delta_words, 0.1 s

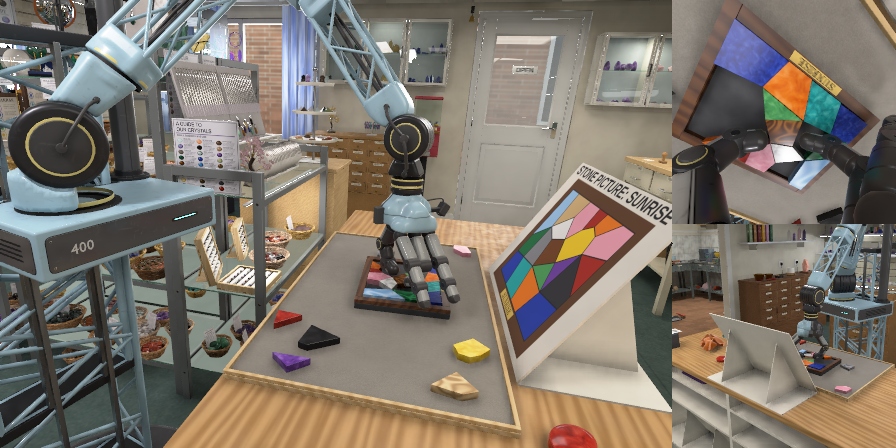R 143 349 756, 2 100 -5, 38 -5 -93, 37, tips 0 -32 158, 30 124 157, 0 29 160, -30 124 157. Camera 383, 1 30 95, 100 -4 0

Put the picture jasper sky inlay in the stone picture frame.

R up 7 near 1 open 3t500500500i500500499m500502500r500500500
